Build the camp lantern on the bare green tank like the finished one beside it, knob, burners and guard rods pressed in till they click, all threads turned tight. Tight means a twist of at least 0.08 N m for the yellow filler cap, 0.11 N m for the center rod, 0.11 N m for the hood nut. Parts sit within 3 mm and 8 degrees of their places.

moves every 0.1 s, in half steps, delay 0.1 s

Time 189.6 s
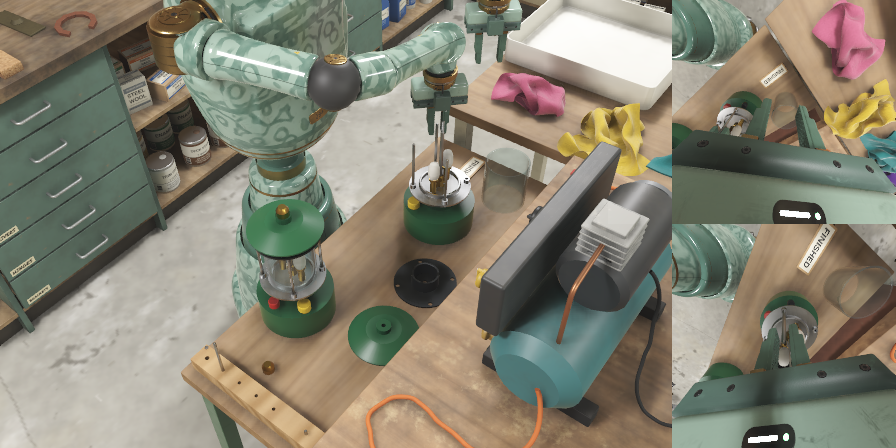C547 R538748551500600500600500510016e487678502 L568728587500600500600500501035e565668659

R485424484500498500500
R466412465500498500503
R441424439
R422446421501498502500
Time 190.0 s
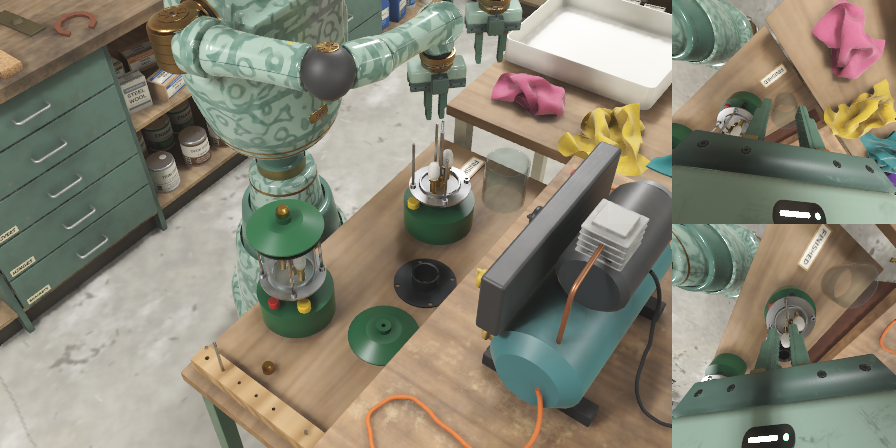C547 R535734548500600500599500511018e484669497 L568729587500600500600500501035e565668659

R414460410501498502500
R413464408e410476410
R411466409498498501500e402482416
R410468408498498501503
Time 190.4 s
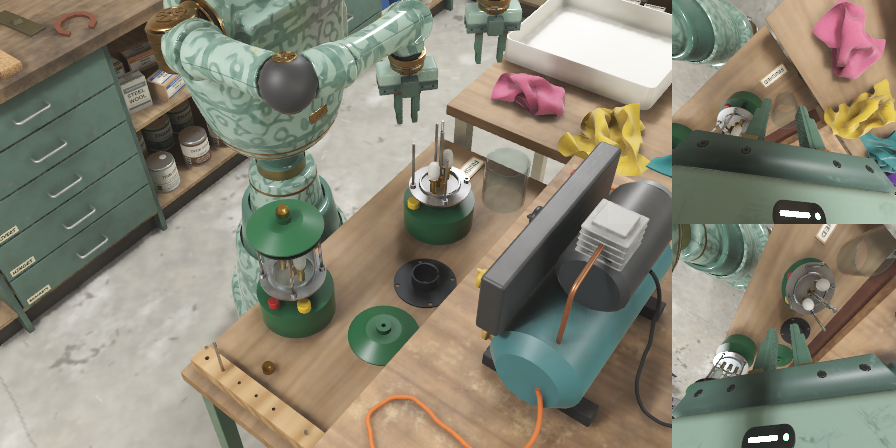C547 R518724530501600500599499512019e468662478 L568728587500600500600500501035e565668659

R409472406500498503500
R410476405500498503500
R409482406
R409486406498498501500
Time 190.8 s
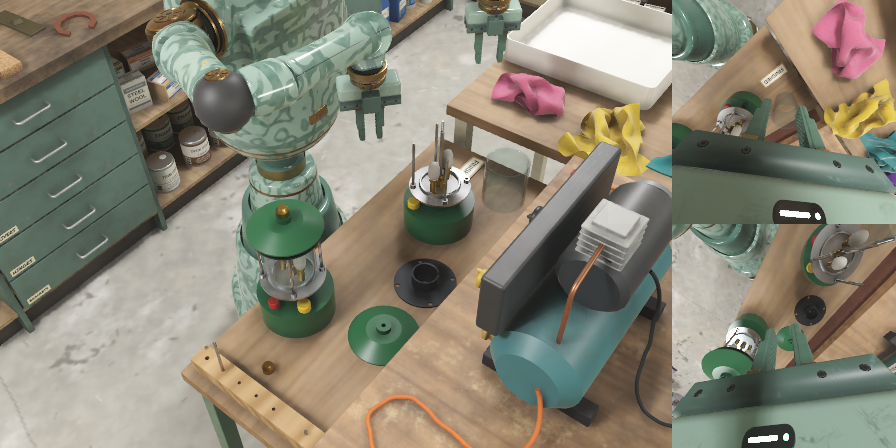C547 R500718511501600500599499513022e445658464 L568728587500600500600500501035e565669659

R409492406
R409496406500498503503
R408502404500498503500
R408506404
